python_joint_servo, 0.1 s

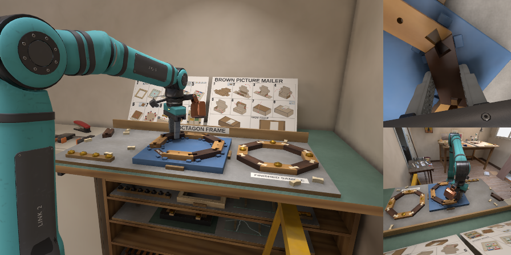R joints 0 1 101 2 76 33, 672 13 55, 3 4 -100, 55 84 5, 35. Base. Camera -138 -461 338, 87 42 -26, 44 -90 1
arm.servo_j([-0.006, 0.019, 1.766, 0.041, 1.323, 0.577])
arm.gripper.move(0.035)
base.move(0.000, 0.000, 0.000)

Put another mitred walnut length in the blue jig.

arm.servo_j([-0.020, 0.029, 1.764, 0.004, 1.338, 0.599])
arm.gripper.move(0.000)
